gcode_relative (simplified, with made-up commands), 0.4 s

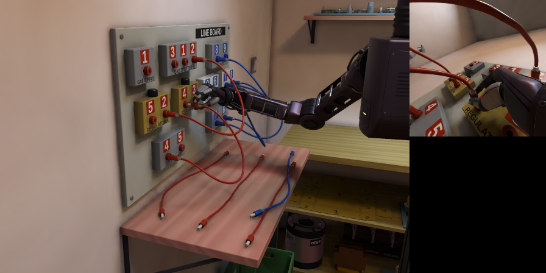R 586 -193 280, 63 65 -42, 7 49 87, 2, tips 13 29 104, 13 50 105, 6 38 53, -9 36 47, -18 35 43. Base. Camera 298 962 547, 21 -93 -30, -98 -22 0

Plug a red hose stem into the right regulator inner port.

G91 G1 X7.7 Y-2.0 Z-0.4 A-0.5 B-3.1 C1.4 S0.4
